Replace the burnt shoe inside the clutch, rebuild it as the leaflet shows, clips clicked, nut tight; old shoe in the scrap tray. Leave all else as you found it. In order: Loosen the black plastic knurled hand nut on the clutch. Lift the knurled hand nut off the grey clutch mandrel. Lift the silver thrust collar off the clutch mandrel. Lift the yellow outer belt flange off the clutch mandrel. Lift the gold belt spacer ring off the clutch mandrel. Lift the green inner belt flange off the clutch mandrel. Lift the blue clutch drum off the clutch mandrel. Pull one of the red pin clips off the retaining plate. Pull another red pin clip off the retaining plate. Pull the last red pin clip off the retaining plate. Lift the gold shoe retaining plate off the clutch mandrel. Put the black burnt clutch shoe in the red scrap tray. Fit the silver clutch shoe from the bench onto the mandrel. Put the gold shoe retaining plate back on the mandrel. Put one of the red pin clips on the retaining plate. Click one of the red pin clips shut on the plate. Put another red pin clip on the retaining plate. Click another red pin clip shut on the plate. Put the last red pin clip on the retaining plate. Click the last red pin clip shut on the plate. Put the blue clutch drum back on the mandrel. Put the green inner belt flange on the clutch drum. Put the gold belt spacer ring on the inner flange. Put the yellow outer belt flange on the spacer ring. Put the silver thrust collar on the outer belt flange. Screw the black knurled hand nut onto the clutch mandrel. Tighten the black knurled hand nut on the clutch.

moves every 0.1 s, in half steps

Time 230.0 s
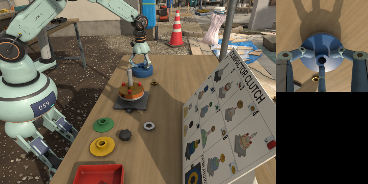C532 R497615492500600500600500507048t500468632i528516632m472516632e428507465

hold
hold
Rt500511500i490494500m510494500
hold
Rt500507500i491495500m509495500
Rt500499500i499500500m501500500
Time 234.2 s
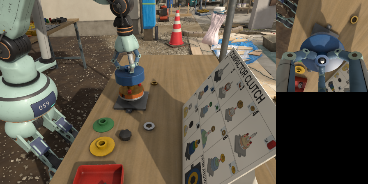C532 R484586420500600500598500479030t500477632i520511632m480511632e407485434

hold
hold
hold
R497494501
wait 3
R500506500
R500520500
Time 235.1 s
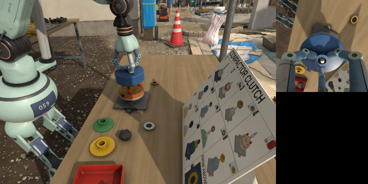C532 R484587420500600500598500479030t500477632i520511632m480511632e407485434

R500538500
R500548500
R497548501
R500538500
R500528500
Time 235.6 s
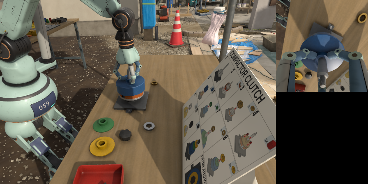C532 R484600420500600500598500479030t500477632i520511632m480511632e412489433

R500518500
R497506501
hold
hold
R500496500
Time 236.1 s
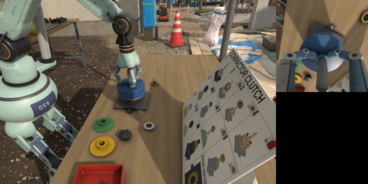C532 R484603420500600500598500479030t500477632i520511632m480511632e413490433

R500500500t500510494i487493492m512492492
Rt500503498i495497498m505497498
Rt500499500i501500500m499500500
Rt500497500i503501500m498502500
Rt500495500i504502499m496503499
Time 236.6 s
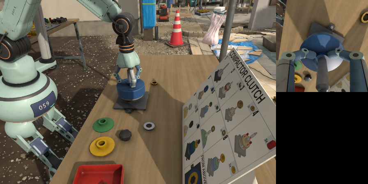C532 R484603420500600500598500479035t500474632i523512633m478512633e414490433

Rt500492501i507504500m493505500
Rt500494500i505504500m494504500
Rt500497500i503502500
R500498500m499500500
R500488500
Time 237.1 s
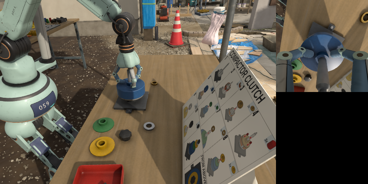C532 R484602420500600500598500479049t500468633i528516632m472516633e413490433

R500472500
R499454502
R497438501
R498424499
R498420496
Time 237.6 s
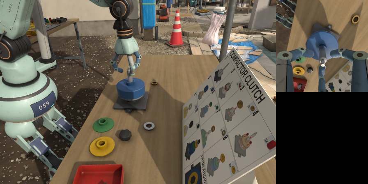C532 R484589420500600500598499479048t500468633i528516632m472516633e408485434

R488426482502504501500
R474440463502508501500
R458464440500512500500
R446488422500516500500
R442500415499518502500
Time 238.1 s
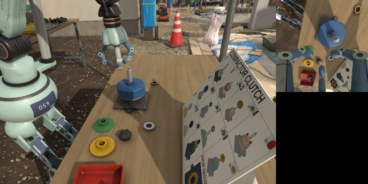C532 R474576405501600500595500469048t500468633i528516632m472516633e398479432

R442504415499518502500
R444514419499518502500
R447528421500518500500
R453552430500516500500
R464572446499516502500
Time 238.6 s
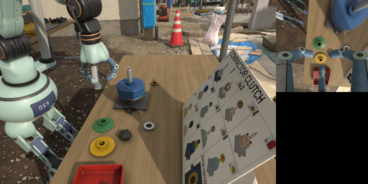C532 R460584385500600501589500454048t500468633i528516632m472516633e394479426

R476586464497514501500
R487590479497512501500
R494582491500508500500
R498566496500506500500
R498546499
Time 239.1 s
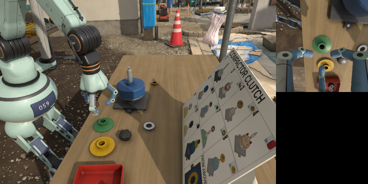C532 R457605380500600500584501446048t500468633i528516632m472516633e402486419

R500530500498502499500
R502516501
hold
hold
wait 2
R500512500t500501500i499500500
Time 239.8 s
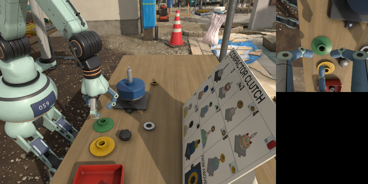C532 R457608381500600500584500446048t500468633i528516632m472516633e403487418

R499526502
R501540503
R501548503
R500548500
R500544500
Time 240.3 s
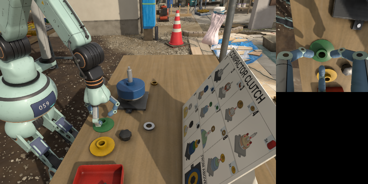C532 R457619381500600500584500446047t500469633i527516632m472516633e408492415

R500532500
R500522500
R500512500
hold
hold
hold
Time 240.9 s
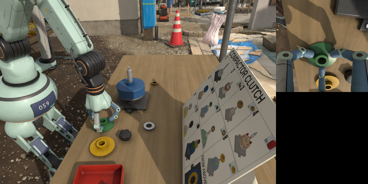C532 R457624381500600500584500446047t500469632i527516632m472516633e410495413

hold
hold
R500502500
Rt500499500
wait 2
Rt500511500i490494500m511494500
hold
Rt500506500i494497500
Rt500498500i496498500
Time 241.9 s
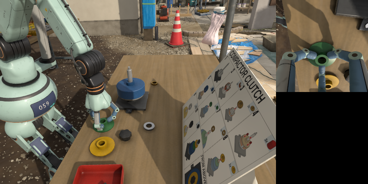C532 R457623381500600500584499446031t500476632i521511633m480511633e410494414

Rt500501499i496498498m503498498
Rt500505497i492496495m507497495
Rt500508496i489495493m510495493
R500504500i490495494
R500494500t500505498i491495495m509495495
R500482500
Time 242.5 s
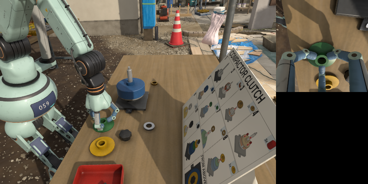C532 R457623381500600500584500446028t500477631i519511631m481510631e410494414

R500462500
R500442500500498500500t500506497
R500420500500494500500
R500404500500492500500
R501396503502492501500
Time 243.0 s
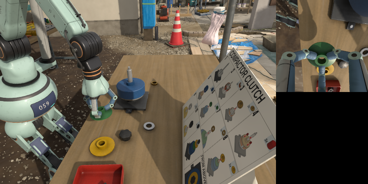C532 R457606381501600500586499449028t500477631i519510631m482510631e403486419

R504394508502490501500
R512396518500488500500
R519402530500488500500
R532414546500486500500
R544434564500484500500
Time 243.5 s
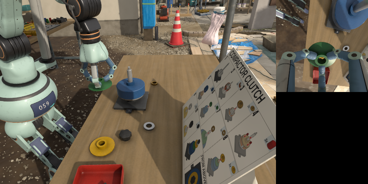C532 R461580387501600500591499459028t500477631i519510631m481510631e394478427

R553458575500484500500
R558480583502484501500
R561494588502484501500
R561500588500484500500
R554508580500486500500
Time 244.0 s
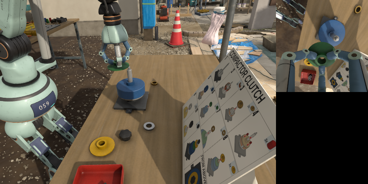C532 R477574410500600499596500473028t500477631i519510631m481510631e399480433

R545520569501488498500
R532532546501492498500
R515540517
R503540502
R498528499
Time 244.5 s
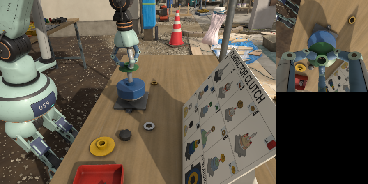C532 R484583420500600500598500479028t500477631i519510631m481510631e406484435

R498518499
hold
hold
hold
R499506502
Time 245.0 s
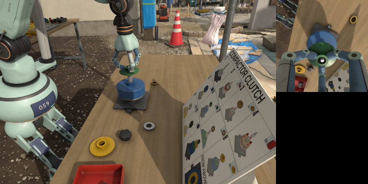C532 R484586420500600500598500479028t500477631i519511631m481511631e407484434

R499518502
R498532499
R498538499
R497538501
R499532502
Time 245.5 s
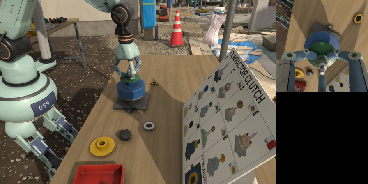C532 R484595420500600500598500479028t500478631i519511631m481511631e410487434

R499524502
R498518499
R498510499
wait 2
R499502502t500503498i495498498m504497498
Rt500499500i499500500m501500500
Rt500498500i502501500m498501500
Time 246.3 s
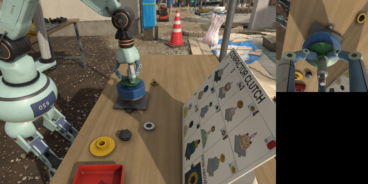C532 R484598420500600500598500479029t500477631i519511631m481511631e412488434

Rt500496500i504502500m497502500
Rt500492501i507504500m493504500
Ri508504501m492505501
Rm492505501
Ri502501501m497502501
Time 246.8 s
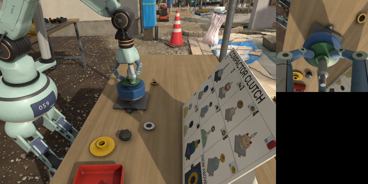C532 R484598420500600500598500479045t500469632i527515632m474515632e412488434

R501492498m500500501
R500478500
R500458500m501499500
R500440500
R502426504
